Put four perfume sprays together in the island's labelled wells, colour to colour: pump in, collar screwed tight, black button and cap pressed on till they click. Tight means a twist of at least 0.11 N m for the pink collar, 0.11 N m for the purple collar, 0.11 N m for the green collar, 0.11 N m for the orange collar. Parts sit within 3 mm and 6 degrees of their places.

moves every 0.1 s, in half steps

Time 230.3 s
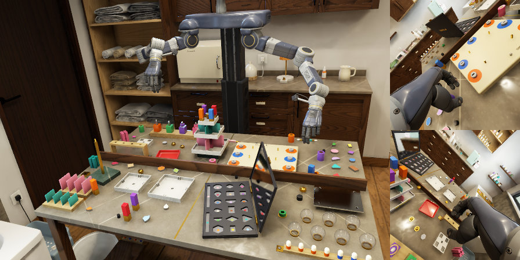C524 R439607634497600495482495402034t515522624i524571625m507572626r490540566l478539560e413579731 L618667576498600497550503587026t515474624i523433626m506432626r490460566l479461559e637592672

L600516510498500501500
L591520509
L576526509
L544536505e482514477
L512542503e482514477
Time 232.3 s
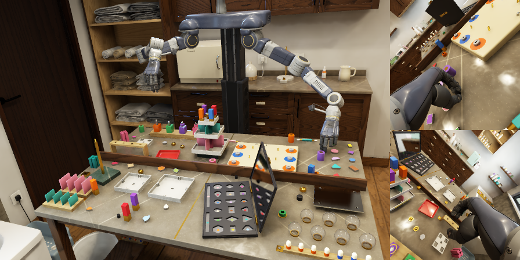C524 R439607634497600495482494402034t515522624i524571625m507572626r490540566l478539560e413579731 L637683579498600496550504587006t515467625i524447626m507445626r490460566l479461559e630602668

Lt500493498i499502499m500502499r500500498l500500498
Lt501492498r500500497
Lt501492498i499503499m500503499l501500497
Lr500500497
Lr500500497l501499498
Lr500500497l500499498
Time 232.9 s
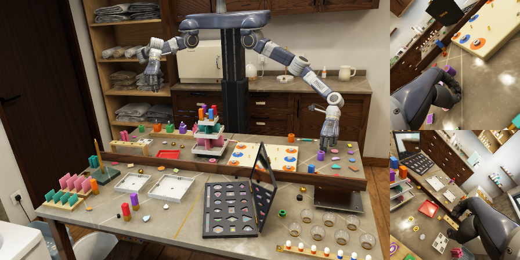C524 R439607634497600495482494402034t515522624i524571625m507572626r490540566l478539560e413579731 L637683579498600496550504587005t515465624i524447626m507444625r490460562l479461556e630602668

hold
hold
L499472503r500499499l500499499
L497442503
L491422508500502500500
